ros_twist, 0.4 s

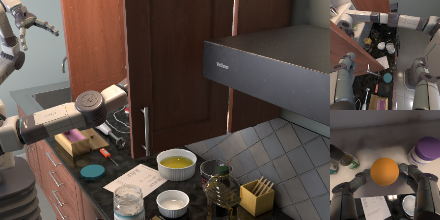R 828 -256 483, 64 -2 -77, -4 -100 0, 64, tips 0 -41 146, 12 40 147, -12 40 147. L 305 92 722, 27 -73 -63, -95 -9 -31, 126, tips 0 75 145, 12 -74 147, -12 -74 147. Camera -96 -1521 1040, 50 78 -38, 84 -54 -1

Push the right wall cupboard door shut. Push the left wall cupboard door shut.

right_twist: {linear: {x: -0.005, y: -0.002, z: 0.001}, angular: {x: 0.00, y: 0.00, z: 0.00}}
right_gripper: {position: 0.064}
right_thumb: {thumb_x: 0.000, thumb_y: 0.000, thumb_z: 0.000}
right_index: {index_x: 0.000, index_y: 0.000, index_z: 0.000}
right_middle: {middle_x: 0.000, middle_y: 0.000, middle_z: 0.000}
left_twist: {linear: {x: 0.000, y: 0.000, z: 0.000}, angular: {x: 0.00, y: 0.00, z: 0.00}}
left_gripper: {position: 0.126}
left_thumb: {thumb_x: 0.000, thumb_y: 0.000, thumb_z: 0.000}
left_index: {index_x: 0.000, index_y: 0.000, index_z: 0.000}
left_middle: {middle_x: 0.000, middle_y: 0.000, middle_z: 0.000}
